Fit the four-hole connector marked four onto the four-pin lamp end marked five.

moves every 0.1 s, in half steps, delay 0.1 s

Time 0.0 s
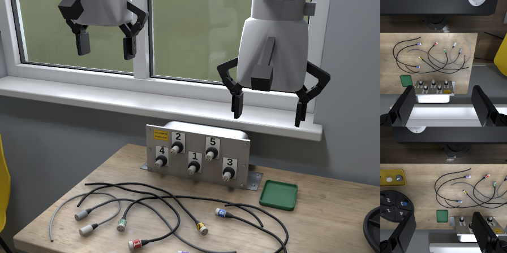C523 R532558393500600500406500534089e568522297 L462539425500600500406500534089e383516370

hold
L510512504501494501500
L527530509501484501494
L550556513504474501500
L563572520506466503488
L572584522509460502500
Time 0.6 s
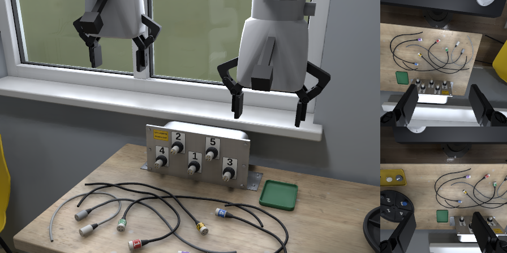C523 R532558393500600500406500534089e568522297 L469546427499600502402499522081e385516371

L576590524509460502494
L575592522507460501500
L575592522507460501493
L573596524509458502500
L570594521509460502494
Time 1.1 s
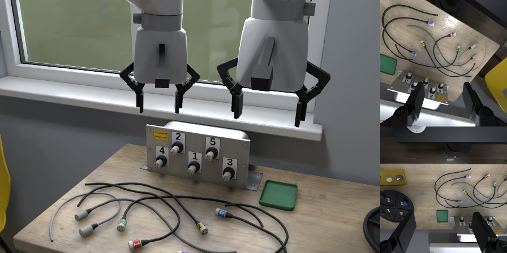C523 R532558393500600500406500534089e568522297 L487569433494600506401495487064e397517375

L572596520507460501500
L569594520507460501494
L563592520510460501500
L562594519510458501494
L559592516507460501500
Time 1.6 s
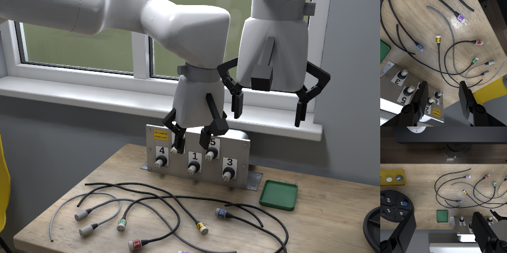C523 R532558393500600500406500534089e568522297 L504593438488599510412494452050e415522382

L555588518507460501493
L550586516509460502500
L544584514509460502500e564548510
L540580510509460502500
L533576511507460501500
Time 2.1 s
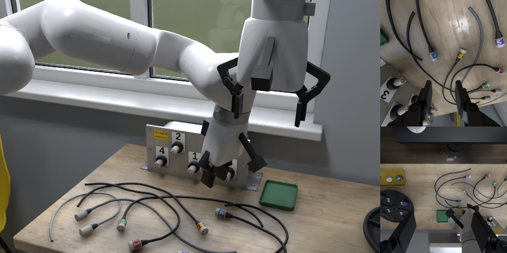C523 R532558393500600500406500534089e568522297 L517614441482598511434496425040e432534388

L527564509507464501500
L517548505507472501500
L513528501506482500500
hold
L500504503
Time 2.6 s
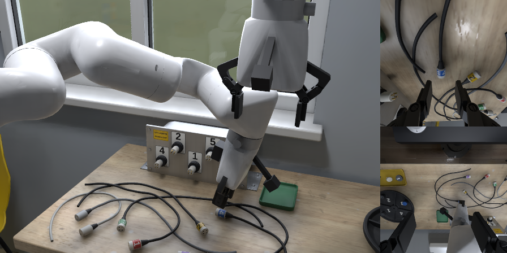C523 R532558393500600500406500534089e568522297 L522627443478597511455500411040e442544389

hold
hold
L501520501500498500500
L503540506
L502554504
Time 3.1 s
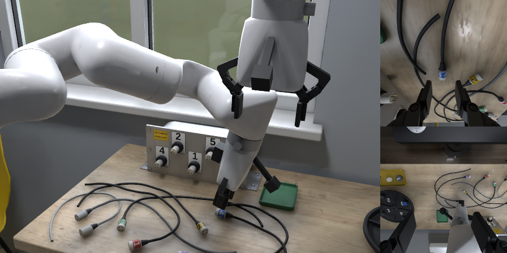C523 R532558393500600500406500534089e568522297 L522631443478597511456500410040e443545390

L502542504
L503524500
L499518501
hold
hold
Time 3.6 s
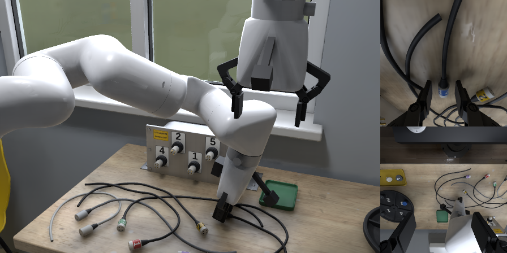C523 R532558393500600500406500534089e568522297 L522638444478597511456500410040e444547391

hold
L501500499500500500460
hold
hold
L500500500
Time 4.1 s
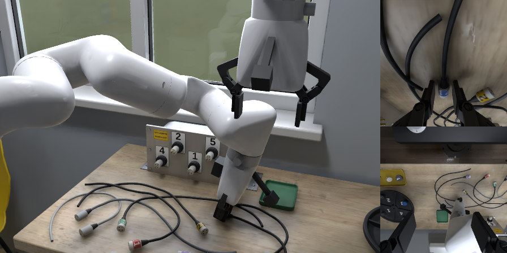C523 R532558393500600500406500534089e568522297 L522638444478597511456500410018e444547391

hold
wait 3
L499482501500506500500
L497464503500512500500
L496450504500524500500
L490456505499534501500
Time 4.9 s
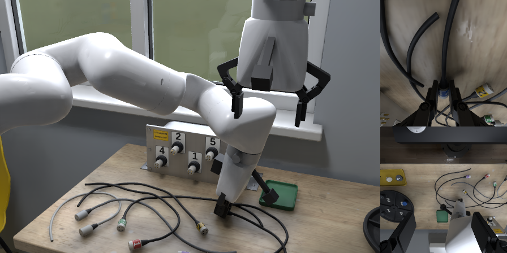C523 R532558393500600500406500534089e568522297 L522634444479597512453500412018e443546390

L486464506499540501500
L488464510500540500500
L485468511500542500500
L484472512499542501500
L482476513499542501500
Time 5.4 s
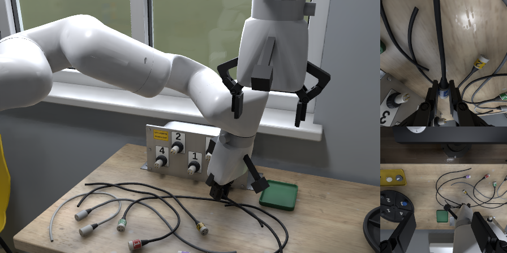C523 R532558393500600500406500534089e568522297 L519625446483597518426500432018e436538389

L479476516500542500500
L478480518500540500500
L479480516500542500500
L481486518499542501500
L480486519500542500500
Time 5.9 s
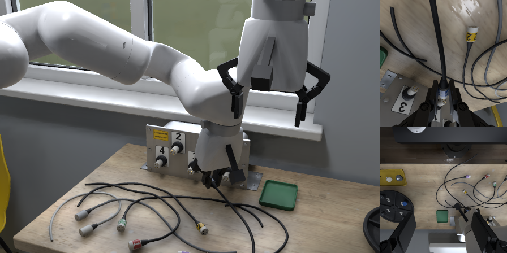C523 R532558393500600500406500534089e568522297 L514619450490597523407499463018e429532389

L483488522500542500500
L484492518500542500500
L487494520500542500500
L488496522500540500500
L492496523499542501500e489494500
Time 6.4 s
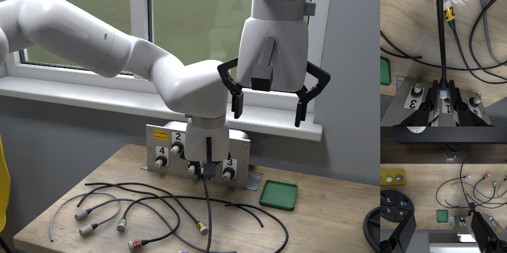C523 R532558393500600500406500534089e568522297 L510616455499597525400498503018e421527390

L497498521499540501500
L501496520500536500500
L502500513500528500500
L502500507500516500500
hold
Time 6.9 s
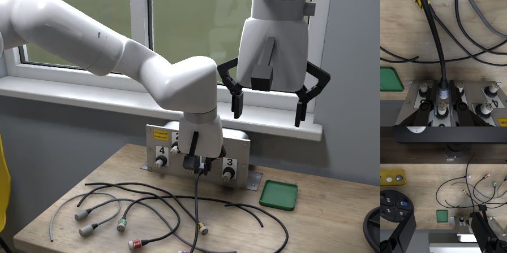C523 R532558393500600500406500534089e568522297 L509616460505597524405498531018e420527391

hold
hold
hold
L502496510500500497500
L506494520
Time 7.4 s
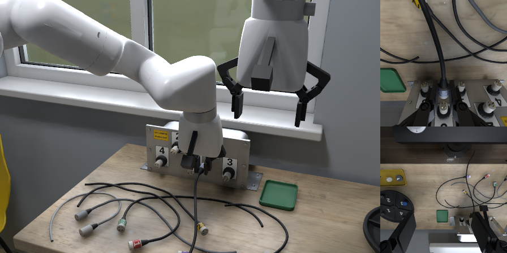C523 R532558393500600500406500534089e568522297 L509616460506597524406498533018e419527391

L507492528498500496500
L508494524497500494500
L506496520
L506500514
L506502508
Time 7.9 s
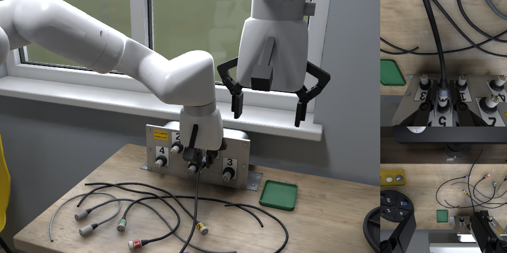C523 R532558393500600500406500534089e568522297 L511615466509597522406501533018e421529394

L505498507
L502498510
L500502508
L505500510501500499500
L505500513
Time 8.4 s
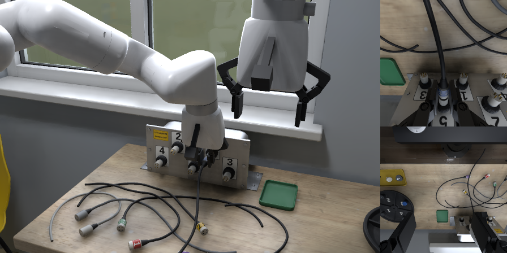C523 R532558393500600500406500534089e568522297 L512615467509597522406501533018e422529395

hold
hold
L505500513
L505500515503500497500
hold
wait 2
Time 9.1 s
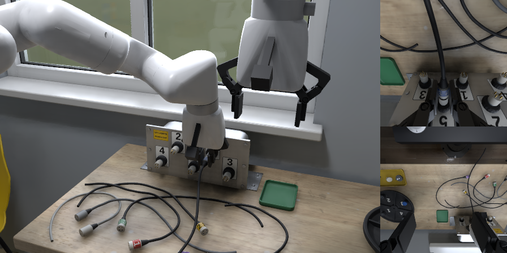C523 R532558393500600500406500534089e568522297 L512615468509597523406501533018e422530395

hold
L505500515
L506500517
L506500520503500497500
L508500521
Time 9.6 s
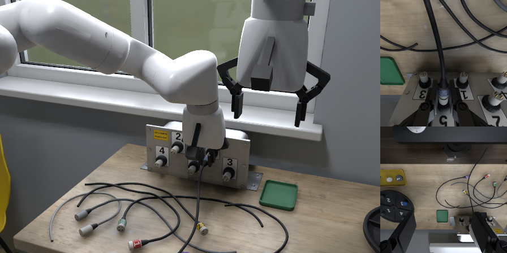C523 R532558393500600500406500534089e568522297 L512615468508597523406500533018e422530395

L507500522
hold
L503500511
L502500504500500497500
L500500500
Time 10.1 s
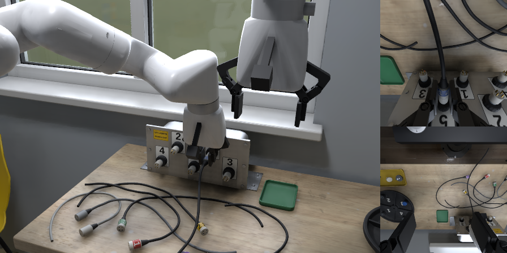C523 R532558393500600500406500534089e568522297 L512615469508597523406500533018e423530396

L498498496
hold
hold
L498500496499500499518
hold
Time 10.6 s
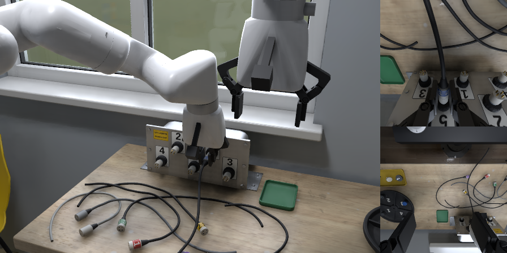C523 R532558393500600500406500534089e568522297 L512615469509597523406501533018e422530396

hold
hold
L499498499500500500518
L498484496
L497466492500500500521
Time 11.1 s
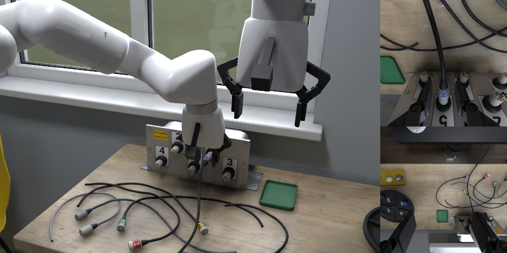C523 R532558393500600500406500534089e568522297 L512615468510597522406502533044e422530395

L495442485
L492430479499500501515
L490422472
L490424469500500500516
L489432471
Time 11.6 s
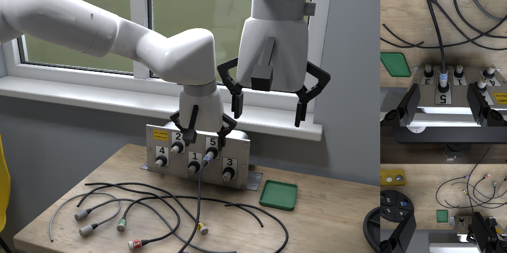C523 R532558393500600500406500534089e568522297 L510601464510597522406502533077e417526391

L490444475
L494470483
L498488493
hold
hold
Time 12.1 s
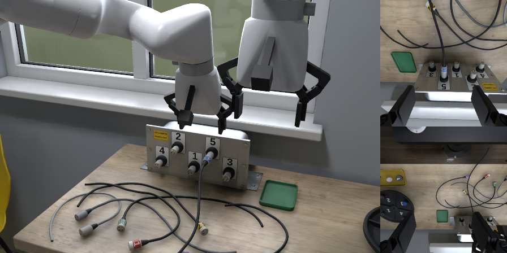C523 R532558393500600500406500534089e568522297 L509590459510597522406502533089e413523387

hold
hold
hold
hold
hold
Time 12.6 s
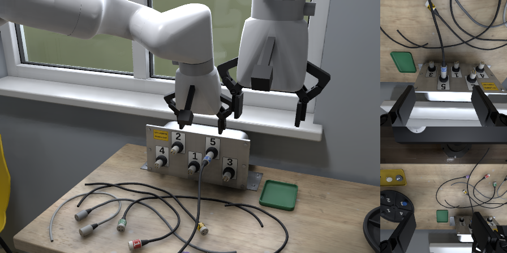C523 R532558393500600500406500534089e568522297 L509590459510597522406502533089e413523388

hold
hold
hold
hold
hold
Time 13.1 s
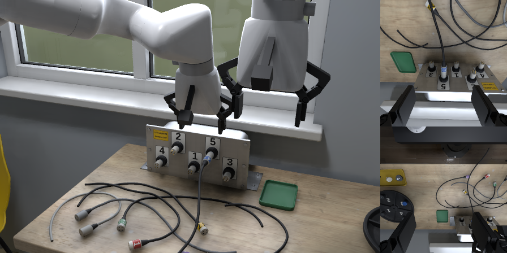C523 R532558393500600500406500534089e568522297 L509590459510597522406502533089e413523388

done
